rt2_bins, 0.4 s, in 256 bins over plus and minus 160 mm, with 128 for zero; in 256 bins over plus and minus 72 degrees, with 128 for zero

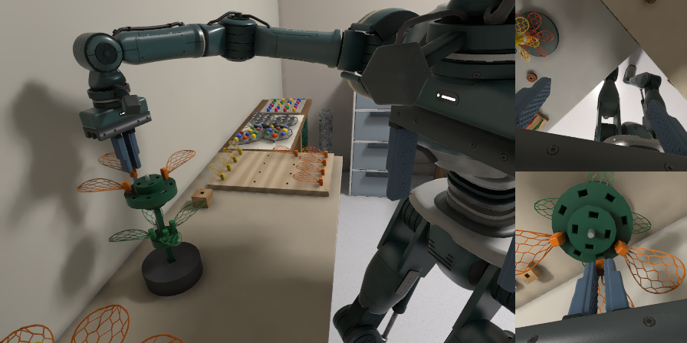R 599 -228 256, 0 -1 -100, 78 63 0, 9. L 312 236 345, 0 0 -100, -1 -100 0, 110. Base. Camera 512 404 518, -23 -86 -46, -95 30 -9

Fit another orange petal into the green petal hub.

0 127 127 122 131 130 129 239 128 128 128 128 128 128 0 128 128 128
